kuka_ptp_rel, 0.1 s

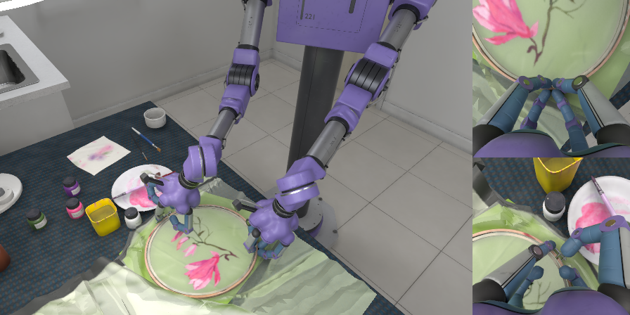R joints 36 -3 54 -4 -97 -127, 730 -352 27, 18 -50 -85, -91 24 -33, 14, tips 0 0 178, 34 0 132, 0 34 132, -34 0 132. L joints 55 -17 23 31 -84 92, 733 -42 24, 6 -30 -95, -56 -80 21, 13, tips 0 16 178, 14 2 178, -2 -17 179, -16 -1 179. Camera 1280 69 844, -72 -23 -66, -32 95 1

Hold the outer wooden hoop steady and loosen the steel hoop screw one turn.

R: GRIP(13.6)
L: GRIP(11.2)
